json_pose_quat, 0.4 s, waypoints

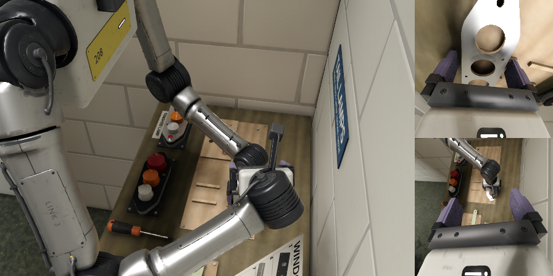R 407 -102 379, -21 80 -56, 97 25 -1, 94. L 378 95 22, 0 0 -100, -99 -12 0, 94. Camera 423 -656 1010, -15 70 -70, 98 20 -1
{"right": {"position": [0.407, -0.102, 0.379], "rotation": [0.375, -0.542, -0.696, -0.285], "gripper": 0.094}, "left": {"position": [0.378, 0.095, 0.022], "rotation": [0.000, 0.747, -0.665, -0.002], "gripper": 0.094}}

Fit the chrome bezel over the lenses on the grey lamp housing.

{"right": {"position": [0.407, -0.102, 0.378]}, "left": {"rotation": [0.003, 0.747, -0.665, 0.002], "gripper": 0.055}}
